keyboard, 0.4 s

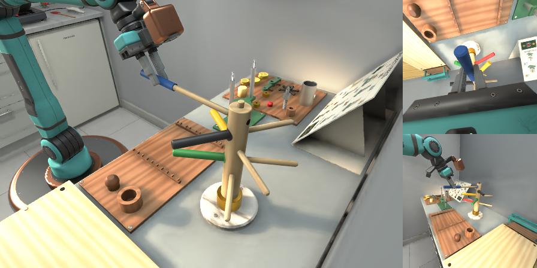R -112 290 607, 40 85 -35, 65 1 76, 18. Camera 580, -1 61 79, 100 2 0

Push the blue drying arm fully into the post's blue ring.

> d4 s4 k2 l3 x18
